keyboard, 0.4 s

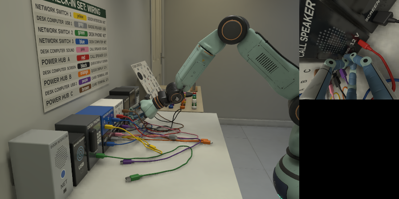R -100 342 1076, -83 53 15, 52 84 -10, 3, tips 0 4 139, 5 -9 141, 1 13 143. Base. Camera 381, 0 22 98, 100 1 0

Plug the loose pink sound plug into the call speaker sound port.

> r2 s3 z37 thumb 0 2 -1 index -3 -1 -1 middle 2 -2 -1
